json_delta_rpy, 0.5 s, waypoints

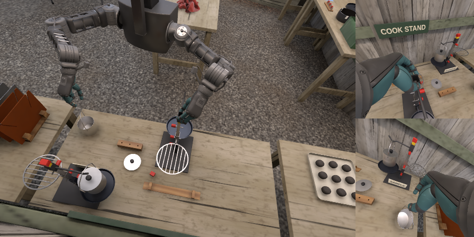R 654 -71 328, 0 12 -99, 100 -1 -1, 19, tips 15 23 124, 15 70 126, 6 43 74, -10 40 66. L 579 437 412, 9 -50 -86, -98 -20 2, 22, tips 15 -29 124, 23 -65 125, 6 -66 125, -10 -43 56. Base. Camera 1004 542 1063, -52 -14 -84, -36 93 7

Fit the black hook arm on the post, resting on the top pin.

{"right": {"position": {"x": 0.2, "y": 0.2, "z": 0.1}, "thumb": {"thumb_x": -0.1, "thumb_y": 0.1, "thumb_z": 0.0}, "index": {"index_x": -0.1, "index_y": -0.3, "index_z": 0.0}, "middle": {"middle_x": 0.0, "middle_y": 0.0, "middle_z": 0.1}, "ring": {"ring_x": 0.0, "ring_y": 0.1, "ring_z": -0.4}}, "left": {"position": {"x": 0.1, "y": 0.0, "z": -14.9}, "rotation": {"roll": 0.0, "pitch": 0.1, "yaw": 0.0}, "grip": 0.07, "thumb": {"thumb_x": 3.0, "thumb_y": -24.0, "thumb_z": -8.0}, "index": {"index_x": -1.6, "index_y": 12.4, "index_z": -4.0}, "middle": {"middle_x": -0.3, "middle_y": 9.7, "middle_z": -3.4}, "ring": {"ring_x": 0.0, "ring_y": -0.1, "ring_z": 0.0}}, "base": {"forward": 0.0, "left": 0.2, "turn_left": 0.0}}
